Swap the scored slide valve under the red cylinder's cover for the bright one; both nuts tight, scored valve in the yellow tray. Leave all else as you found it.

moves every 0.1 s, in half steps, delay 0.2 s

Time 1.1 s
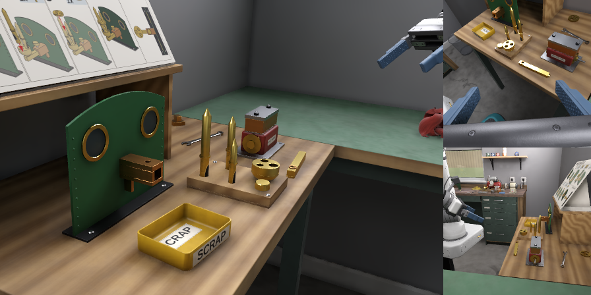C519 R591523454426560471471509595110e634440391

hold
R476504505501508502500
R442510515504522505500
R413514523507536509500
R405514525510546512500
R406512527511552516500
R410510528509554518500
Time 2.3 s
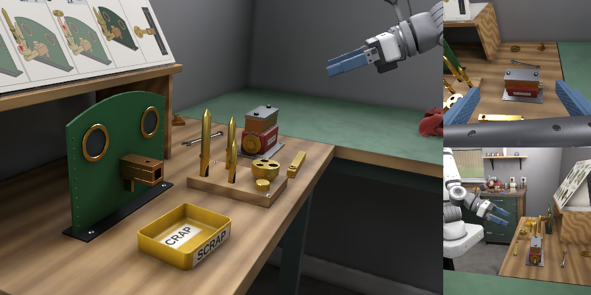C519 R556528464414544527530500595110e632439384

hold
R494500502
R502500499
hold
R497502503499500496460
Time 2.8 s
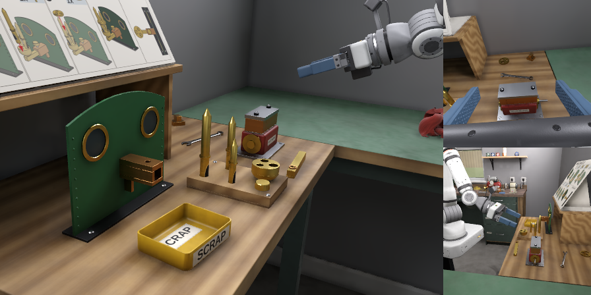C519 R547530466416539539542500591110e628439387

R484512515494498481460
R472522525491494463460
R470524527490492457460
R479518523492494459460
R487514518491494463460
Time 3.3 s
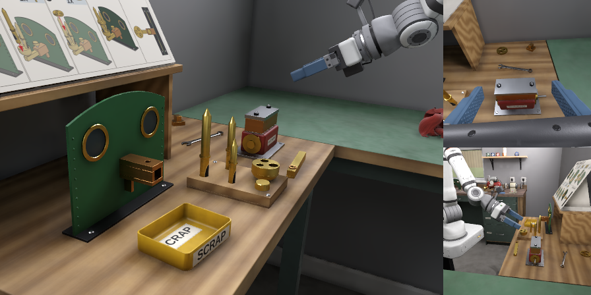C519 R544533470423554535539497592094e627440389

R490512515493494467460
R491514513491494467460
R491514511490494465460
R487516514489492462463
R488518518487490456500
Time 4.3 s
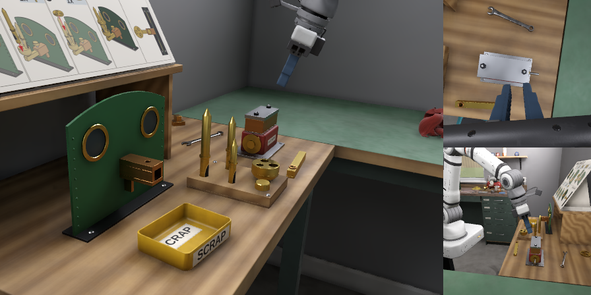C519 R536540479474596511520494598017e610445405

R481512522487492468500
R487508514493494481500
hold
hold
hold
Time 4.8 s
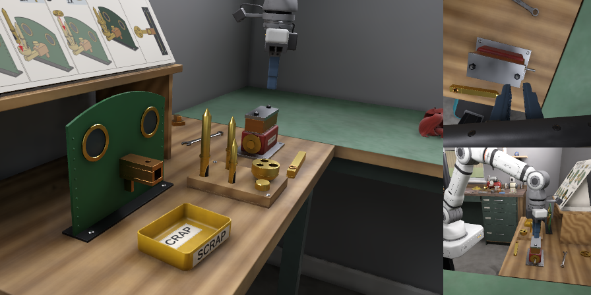C519 R532543484501600500511500599017e594456419

R499502498500504500500
R498514501498518501500
R498530501499534502500
R498542501501542502500
R498540499500540500500
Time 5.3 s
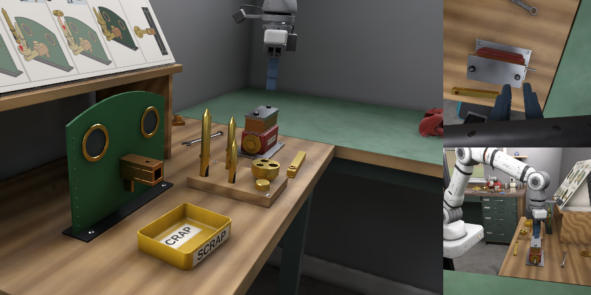C519 R532545483500600499518501598017e594457419

R499534498500526500500
R500528500
R500520500
R500512500
R500506500
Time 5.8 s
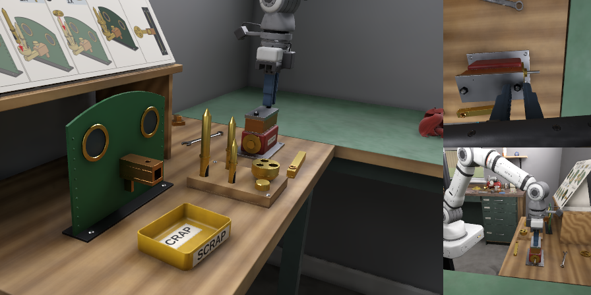C519 R532554483499600499540501591017e592459421

hold
hold
hold
R500500500500500500483
hold
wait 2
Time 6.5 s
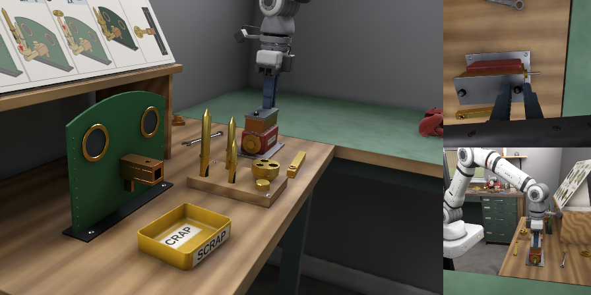C519 R532555483499600499540501592017e592459422

hold
hold
R500500500500474500500
R500498500502426499500
R500498500502390499500
R500498500500376500500
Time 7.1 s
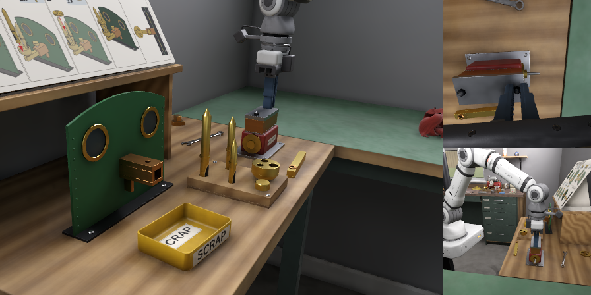C519 R532555484500600500535501594009e592459422

R500498500500374500500
R500498500500372500500
R500498500500372500500
R500498500500374500500
R500498500500374500500
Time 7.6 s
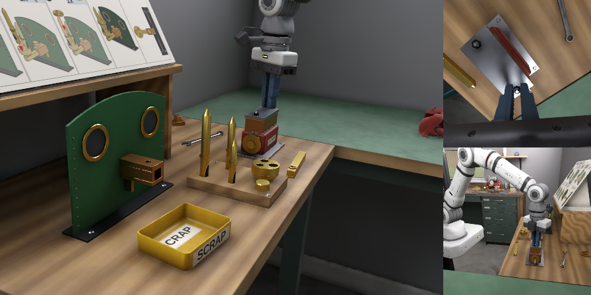C519 R532555484500600500438500578009e592459422

R500498500500374500500
R500498500500372500500
R500498500500372500500
R500498500500374500500
R500498500500374500500
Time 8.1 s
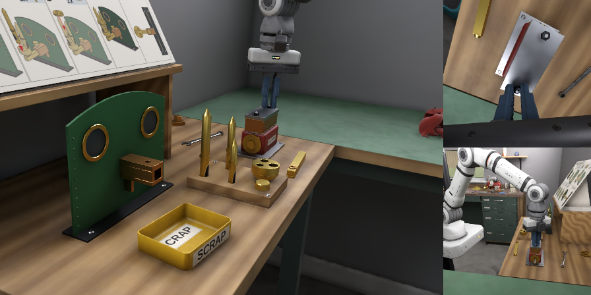C519 R532555484500600500402500480009e592459422

R500498500500374500500
R500498500500372500500
R500498500500374500500
R500498500500374500500
R500498500500374500500
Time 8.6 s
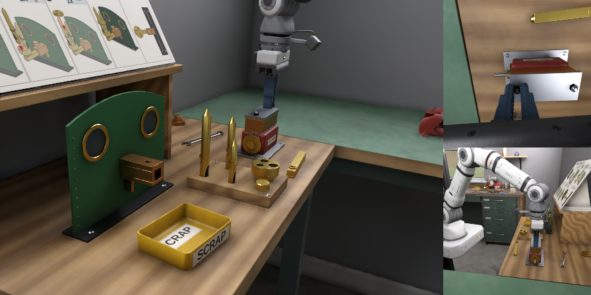C519 R532555484500600500473500404009e592459422

R500498500500372500500
R500498500500372500500
R500498500500372500500
R500498500500374500500
R500498500501374502500
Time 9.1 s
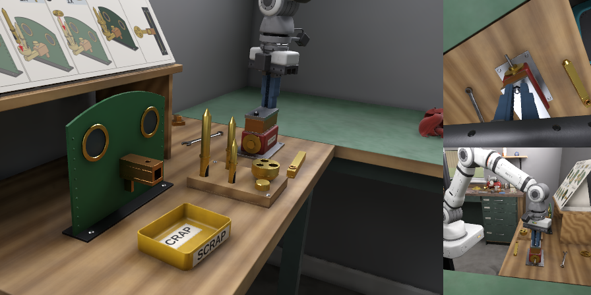C519 R532555484500600500574500432009e591459422

R500498500501374502500
R500498500500374500500
R500498500500400500500
R500498500500446500500
hold
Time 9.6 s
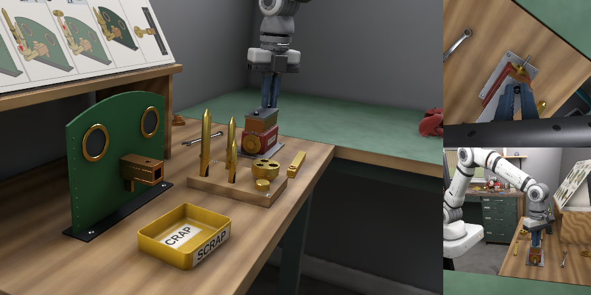C519 R532555484500600500594500534009e591459422

R500498500500498500500
hold
R500498500500500500510
R500498500500500500507
hold
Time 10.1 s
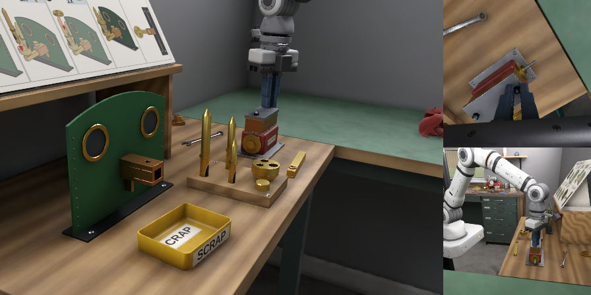C519 R532555484500600500583500556009e591459422

hold
R500502500500508500500
R500500500500548500500
R502500499500594500500
R502500499500620500500
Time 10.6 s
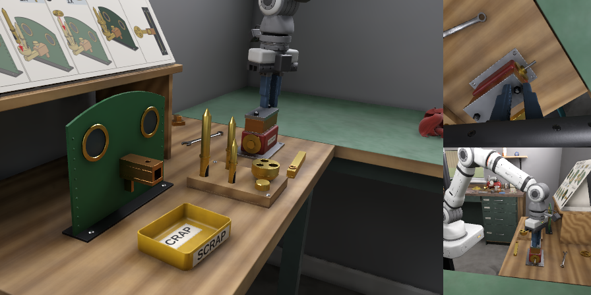C519 R532555484500600500585500552016e591459422

R502500499500624500500
R500500500500626500500
R500500500500626500500
R500500500500626500500
R500500500500626500500
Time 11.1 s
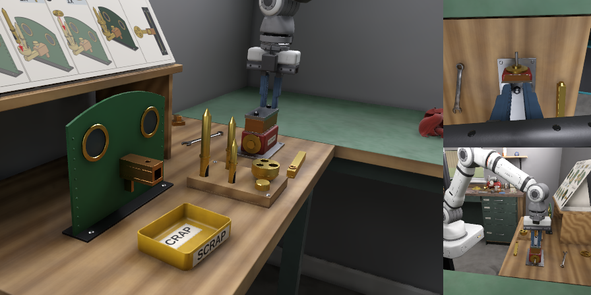C519 R532555484500600500589500454016e592459422

R500498500500626500500
R500498500500626500500
R500498500500626500500
R500500500500626500500
R500500500500626500500
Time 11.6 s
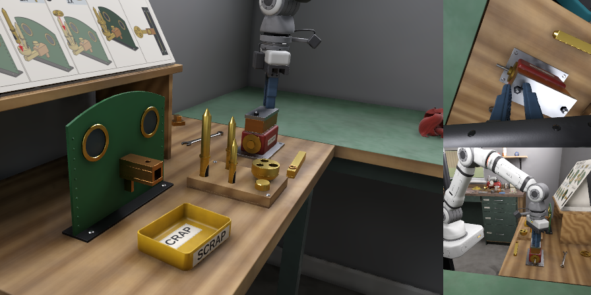C519 R532555484500600500500500400016e592459422

R500500500500626500500
R500500500500626500500
R500500500498626501500
R500500500498626501500
R502500499500626500500
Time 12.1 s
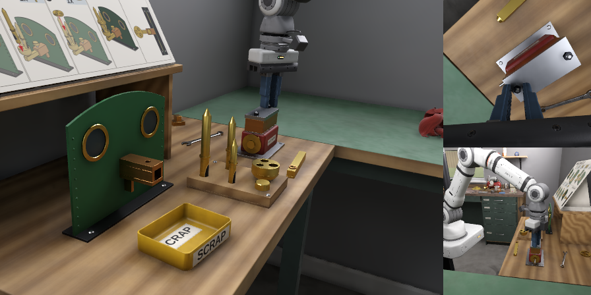C519 R532555484500600501411500454016e592459422

R502498499500624500500
R499498498500624500500
R500498500500626500500
R500500500500626500500
R500500500500626500500
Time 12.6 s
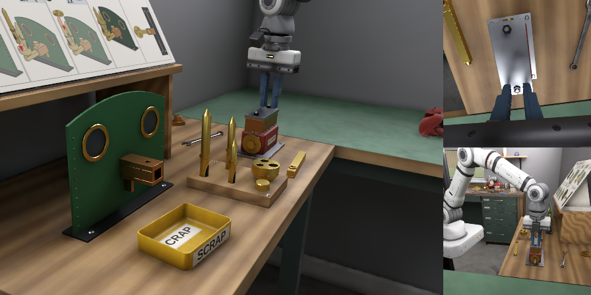C519 R532555484500600500418500557016e592459422

R500500500500618500500
R500500500500578500500
R500500500500532500500
R502500499500506500500
R500500500
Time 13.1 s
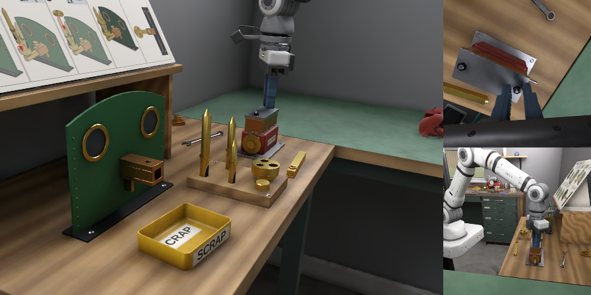C519 R532555484500600500493500600016e592459422

hold
R500498500500500500484
hold
hold
hold
hold
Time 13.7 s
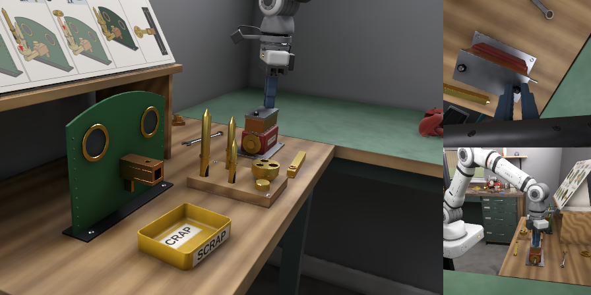C519 R532555484500600500494500600010e592459422

hold
R500500500500472500500
R500498500500426500500
R500498500500390500500
R500498500500378500500
R500498500500374500500
R500498500500374500500
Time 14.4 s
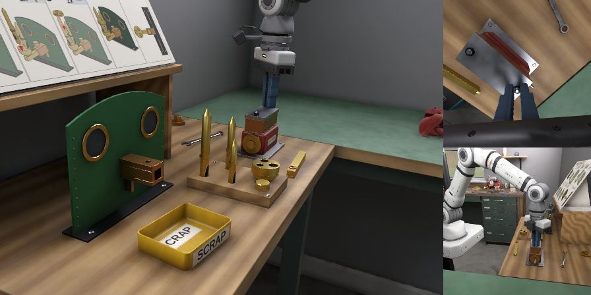C519 R532555484500600500453500588009e592459422

R500498500500374500500
R500498500500374500500
R500498500500374500500
R500498500500374500500
R500498500500374500500
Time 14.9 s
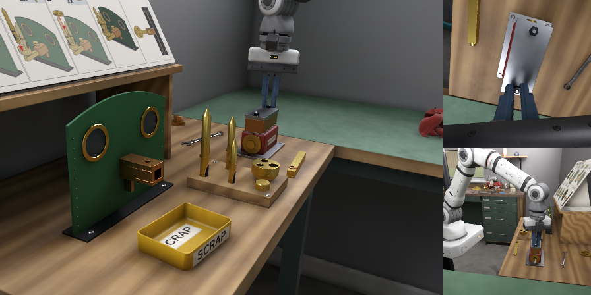C519 R532555484500600500400500499009e591459422

R502498499500374500500
R502498499498374501500
R502498499498374501500
R502498499500374500500
R502498499500374500500
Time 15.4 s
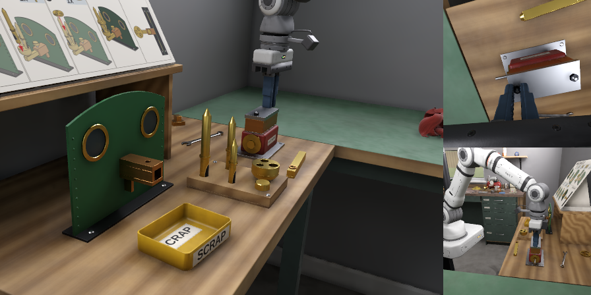C519 R532555484500600500455500411009e592459422

R502498499500374500500
R502498499500376500500
R500498500500376500500
R500498500500374500500
R500498500500374500500
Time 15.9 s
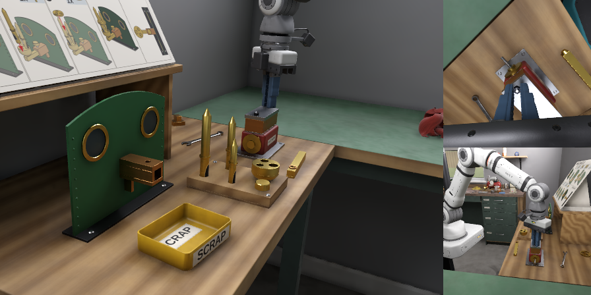C519 R532555484500600500558500419009e592459422

R500498500500374500500
R500498500500374500500
R500498500501374502500
R500498500501400502500
R500498500500446500500
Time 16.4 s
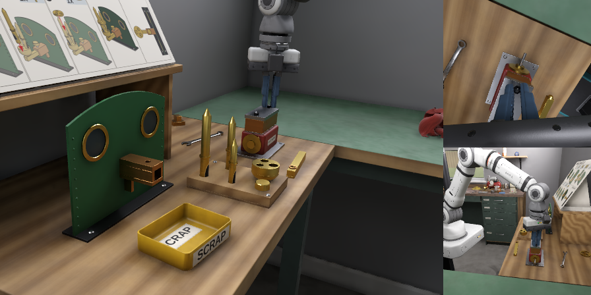C519 R532555484501600500599499514009e591459422

hold
hold
hold
hold
hold
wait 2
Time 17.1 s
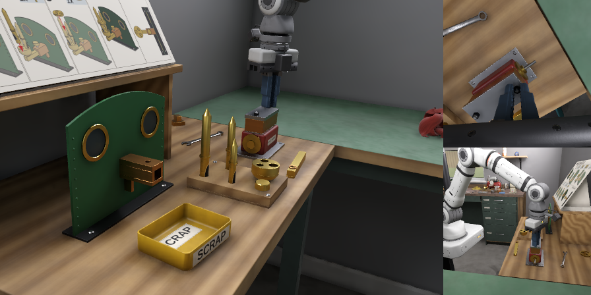C519 R532555484500600500583500556009e591459422

R502496499500500500510
R502496499500500500507
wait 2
R500500500
hold
R500500500500526500500
R500500500500572500500
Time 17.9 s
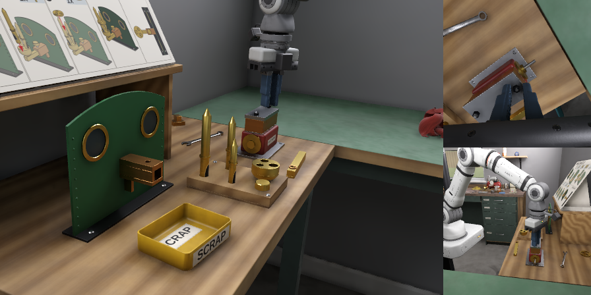C519 R532554484500600500583500556016e592459421

R500500500500610500500
R500500500500624500500
R500500500500626500500
R500500500500626500500
R500500500500626500500
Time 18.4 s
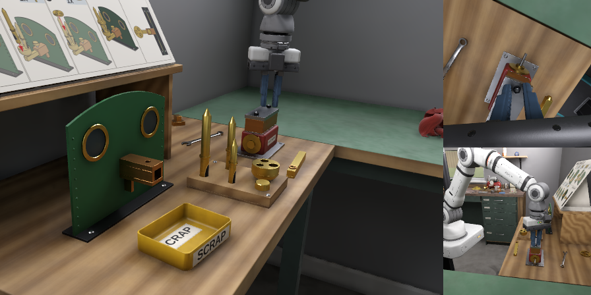C519 R532554484500600500600500496016e592459422

R502500499500626500500
R502498499500626500500
R500498500499626498500
R500500500499626498500
R500502500500624500500
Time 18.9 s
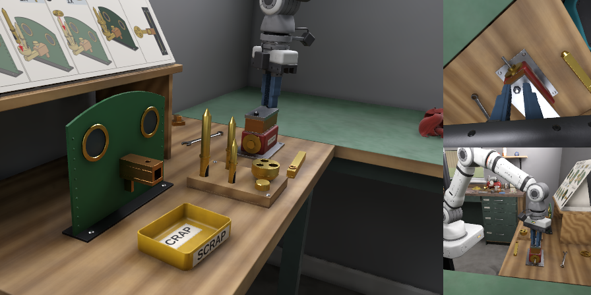C519 R532554484500600500542500409016e592459421

R500500500502624499500
R500498500500626500500
R500500500500626500500
R502500499500626500500
R500498500500626500500
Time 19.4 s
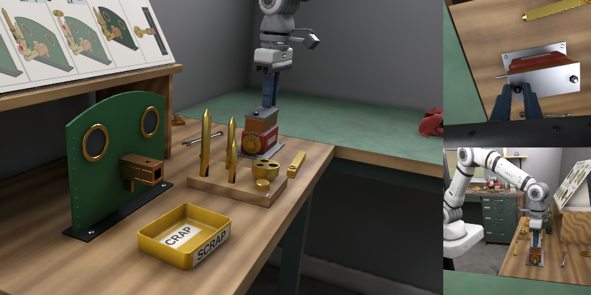C519 R532554484500600500439500420016e592459421

R499498498500626500500
R500500500500626500500
R500500500500626500500
R500500500500626500500
R500500500500626500500
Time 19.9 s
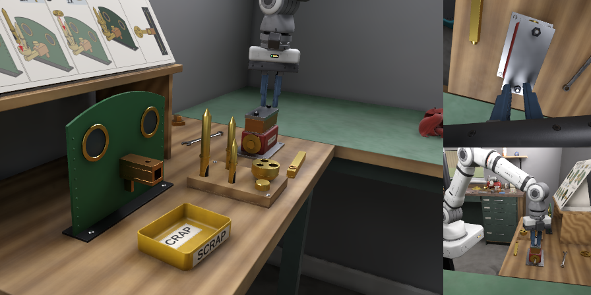C519 R532554484500600500401500517016e592459421

R502500499500626500500
R500498500500626500500
R500500500500600500500
R500500500500554500500
hold
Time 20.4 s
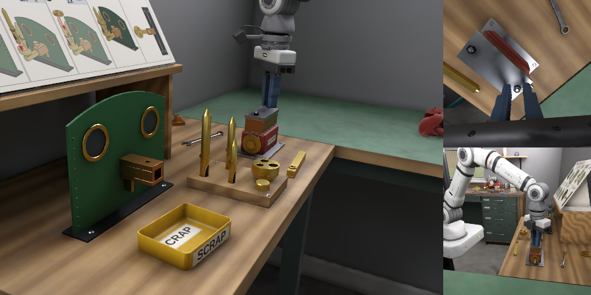C519 R532554484500600500470500595016e592459422

hold
hold
R500498500500498500484
hold
hold
hold
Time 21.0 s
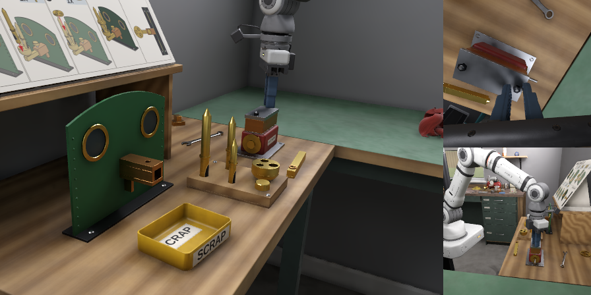C519 R532554484500600500493500600016e592459422

R500500500
hold
R500500500500474500500
R500500500500428500500
R500502500500390500500
R500502500500376500500
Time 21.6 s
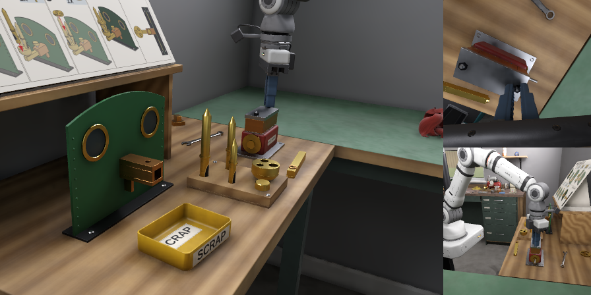C519 R532554484500600500487500599009e592459422

R500502500500374500500
R500502500500374500500
R500502500500374500500
R500502500500374500500
R502502499500374500500
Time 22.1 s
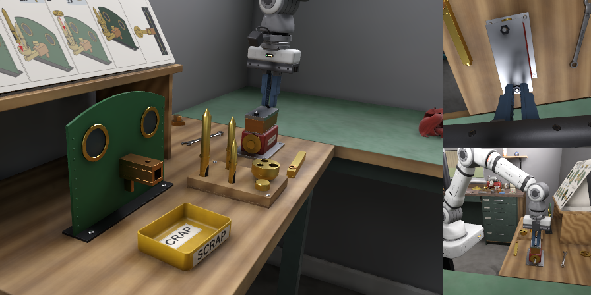C519 R532554484500600500409500541009e592459422

R502500499500374500500
R502500499499376498500
R502500499499376498500
R502500499499374498500
R502500499500374500500
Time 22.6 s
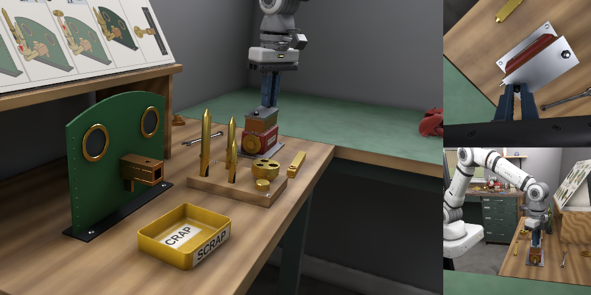C519 R532554484500600500421500438009e592459421

R502502499500374500500
R502500499500374500500
R502500499499374498500
R502500499499374498500
R502500501500374500500
